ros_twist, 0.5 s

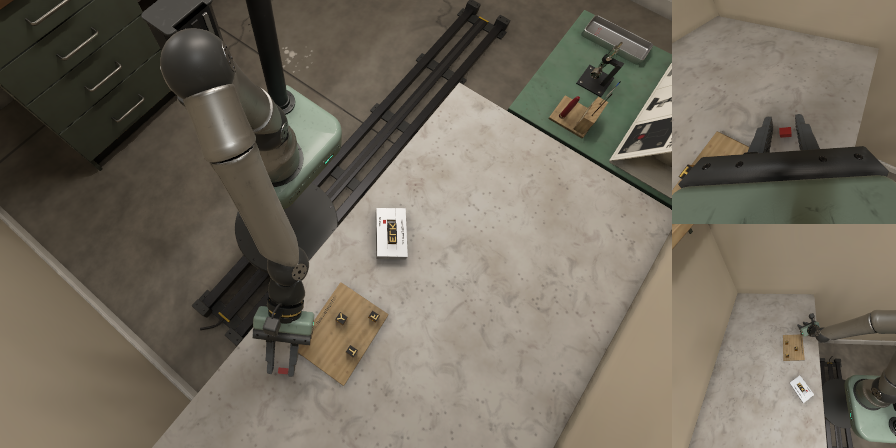R 422 -381 919, 42 -68 -60, -85 -53 0, 32. Camera 518 -323 1790, -22 27 -94, 78 62 0

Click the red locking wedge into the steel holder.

twist: {linear: {x: 0.000, y: -0.003, z: -0.010}, angular: {x: 0.00, y: 0.00, z: 0.00}}
gripper: {position: 0.032}
